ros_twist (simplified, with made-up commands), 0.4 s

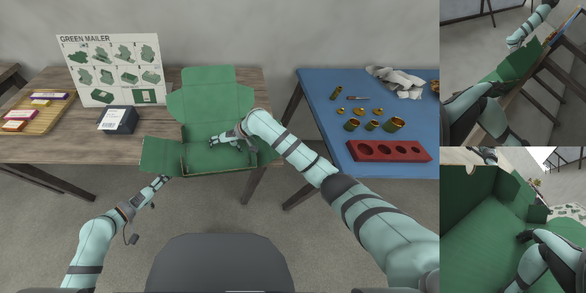R 501 -24 786, 1 2 -100, 19 98 2, 81, tips 11 -22 97, 18 100 98, 1 102 98. L 334 212 753, 46 -34 -82, -66 49 -57, 81, tips 13 29 92, 18 -107 92, 4 -107 94. Base. Head 0 48. Camera 140 -1 1340, 56 0 -83, 0 -100 0

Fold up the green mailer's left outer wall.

right_twist: {linear: {x: 0.000, y: 0.001, z: 0.000}, angular: {x: 0.00, y: 0.00, z: 0.00}}
right_gripper: {position: 0.081}
right_thumb: {thumb_x: 0.004, thumb_y: -0.002, thumb_z: 0.000}
right_index: {index_x: 0.000, index_y: 0.000, index_z: 0.000}
right_middle: {middle_x: 0.006, middle_y: 0.001, middle_z: 0.001}
left_twist: {linear: {x: 0.062, y: -0.080, z: 0.096}, angular: {x: 0.00, y: 0.00, z: -0.44}}
left_gripper: {position: 0.081}
left_thumb: {thumb_x: 0.000, thumb_y: 0.000, thumb_z: 0.000}
left_index: {index_x: 0.000, index_y: 0.000, index_z: 0.000}
left_middle: {middle_x: -0.003, middle_y: 0.002, middle_z: 0.001}
cmd_vel: {linear: {x: 0.000, y: 0.000}, angular: {z: 0.000}}
head: {pan: 0.00, tilt: 0.00}
